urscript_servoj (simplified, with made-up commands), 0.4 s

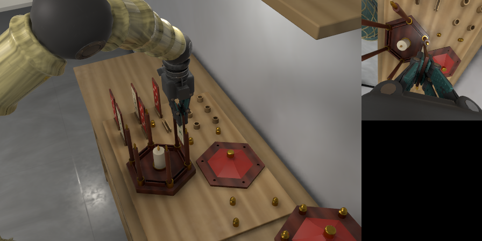R joints 132 26 29 100 -52 -53 -36, 769 -207 217, -1 -1 -100, 97 -25 0, 5. Torso joints 641. Base. Camera 274 -974 974, 41 64 -65, 81 -58 -5
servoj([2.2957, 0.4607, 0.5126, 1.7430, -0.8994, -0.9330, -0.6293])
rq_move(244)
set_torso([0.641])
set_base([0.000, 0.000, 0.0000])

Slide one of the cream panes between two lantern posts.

servoj([2.2635, 0.4487, 0.4960, 1.7450, -0.9162, -0.8855, -0.6184])
rq_move(255)
set_base([0.000, 0.000, 0.0001])
